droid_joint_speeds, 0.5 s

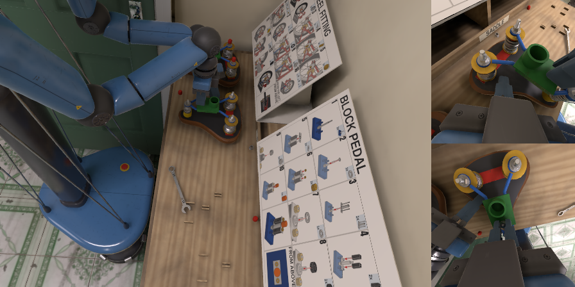R joints -38 18 88 0 -106 43, 444 67 134, 0 0 -100, -8 -100 0, 12. L joints 8 -2 88 46 -71 -78, 499 118 66, 37 -64 -68, -87 -50 -1, 0. Torso joints 815. Base. Camera 432 -544 865, 7 52 -85, 99 3 11

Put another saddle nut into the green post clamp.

[0.00, 0.00, -0.01, 0.00, 0.01, 2.19, 0.93, 0.00, 0.00, 0.00, 0.00, 0.00, 0.00, 1.00, 0.000, 0.000, 0.000, 0.000]
